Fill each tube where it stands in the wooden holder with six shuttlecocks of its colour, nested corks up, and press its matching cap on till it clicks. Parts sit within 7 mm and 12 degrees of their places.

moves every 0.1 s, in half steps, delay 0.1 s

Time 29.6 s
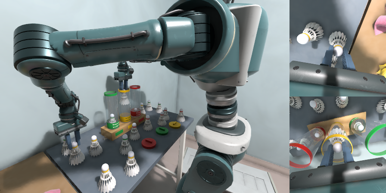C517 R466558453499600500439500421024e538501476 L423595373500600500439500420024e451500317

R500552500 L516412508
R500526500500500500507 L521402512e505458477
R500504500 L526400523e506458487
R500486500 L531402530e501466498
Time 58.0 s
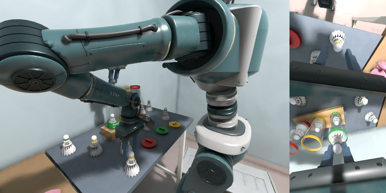C517 R455536429479596516439500421024e528490462 L486594361500600500440500420044e456502302

R478566513481500474500 L500520500
R485580510486500480500
R490586505491500488500
R493586503
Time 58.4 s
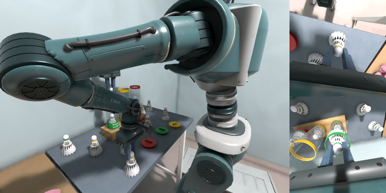C517 R451550432497600503439500421024e524497453 L486599361500600500440500420024e456506303

R497578501 L500498500500500500496
R500552500 L500488500
R500526500499500502507 L500476504
R500504500 L499460513
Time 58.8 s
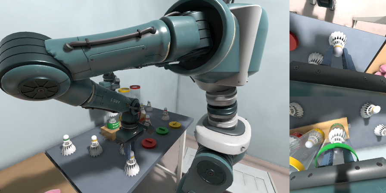C517 R450567432500600501439500421024e523504449 L486598361500600500440500420024e456505303

R499486502 L496446526
R499452502 L494436536
R502424501 L494430545
R502408501 L492430551
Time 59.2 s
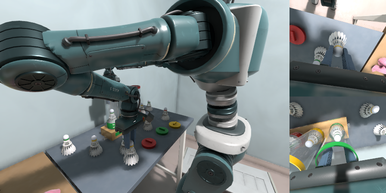C517 R450563432499600500439500420031e523503450 L485587366500600500440500420024e455501304

R505408503501500498513 L491432553502500501500
R525438513 L492434556502500504500e480468544
R547472526 L491434558504500505500
R568492541 L491436562504500505500
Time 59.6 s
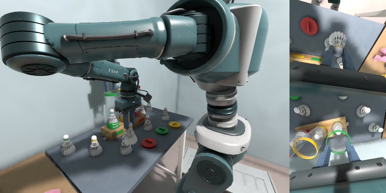C517 R452545433499600501439500420044e524494455 L483572378499600501439500420024e451496312

R580496549 L490438564504500505500
R588502551e566520589 L488440563503500507500
R593508551 L488442563505500508500
R593514554499500497500 L488442565506500506500
